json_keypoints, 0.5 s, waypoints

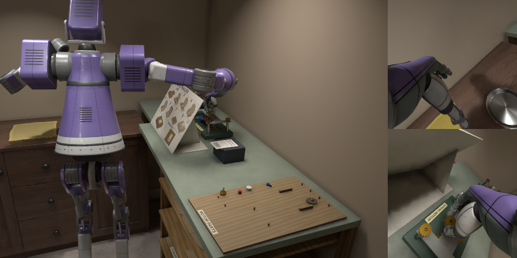R 206 -585 140, 0 -1 -100, 86 50 0, 19, tips 16 29 124, 24 63 126, 7 62 125, -10 43 56. L 497 175 245, 0 0 -100, -100 0 0, 96, tips 15 12 123, 21 -106 124, 4 -106 125, -13 -107 122. Base. Camera -1369 -224 725, 91 -16 -39, -15 -99 4
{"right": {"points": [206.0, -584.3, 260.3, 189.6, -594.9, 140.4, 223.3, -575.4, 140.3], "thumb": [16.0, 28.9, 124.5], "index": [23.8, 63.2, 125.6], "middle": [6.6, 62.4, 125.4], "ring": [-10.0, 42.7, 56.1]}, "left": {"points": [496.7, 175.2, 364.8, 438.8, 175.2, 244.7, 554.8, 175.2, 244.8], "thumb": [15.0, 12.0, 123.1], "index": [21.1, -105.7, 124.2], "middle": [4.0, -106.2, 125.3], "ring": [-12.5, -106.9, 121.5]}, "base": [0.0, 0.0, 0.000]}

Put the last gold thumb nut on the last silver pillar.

{"right": {"points": [204.3, -585.2, 260.6, 194.0, -591.9, 140.6, 215.2, -579.6, 140.6], "thumb": [17.8, 39.7, 121.6], "index": [22.9, 54.6, 123.5], "middle": [6.4, 58.4, 123.5], "ring": [-9.9, 42.1, 56.3]}, "left": {"points": [495.7, 174.9, 364.6, 437.6, 174.9, 244.6, 553.6, 174.8, 244.6]}, "base": [66.7, -1.4, 0.033]}
